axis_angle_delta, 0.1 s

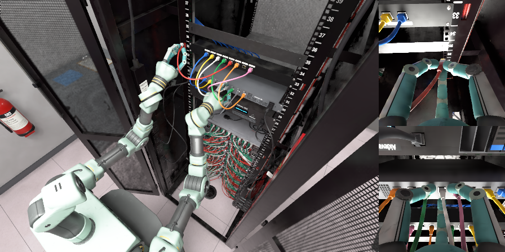R 785 -24 1385, 100 1 1, -1 87 50, 26, tips 0 -21 147, 18 10 146, -18 10 146. L 697 169 1562, 89 5 46, 18 88 -45, 8, tips 0 11 145, 12 -8 147, -9 -4 145. Base. Camera 126 -322 1965, 50 40 -77, 60 -80 -2

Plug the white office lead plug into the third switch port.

right position: 0.0 0.2 0.2; rotation: -0.16 0.78 -0.61 0.2; gripper: 1.7; thumb: 0.0 0.5 0.0; index: -0.4 -0.2 0.0; middle: 0.4 -0.2 0.0
left position: 0.0 0.1 0.0; rotation: -0.56 0.25 -0.79 0.2; gripper: 1.1; thumb: 0.1 -1.7 -1.0; index: -3.0 1.5 -2.3; middle: 2.2 1.3 -1.6
base: 0.0 0.0 0.0
